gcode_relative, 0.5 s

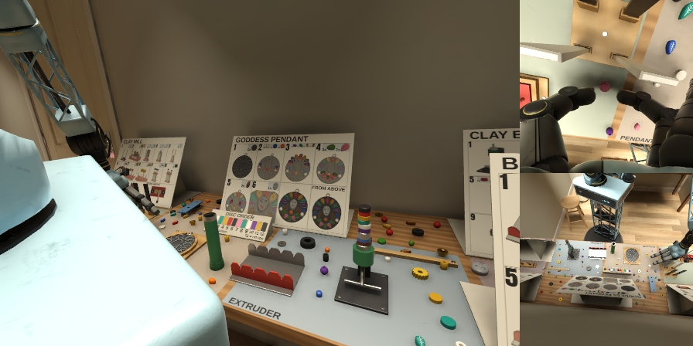R 233 730 817, 12 2 -99, 57 -82 5, 30, tips 0 -28 158, 30 124 157, 0 26 160, -30 123 159. Camera 153 -163 1141, 59 77 -26, 78 -62 -8

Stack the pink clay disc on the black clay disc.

G91 G1 X-1.4 Y-1.7 Z-8.9 A0.0 B0.0 C0.0 S30.5
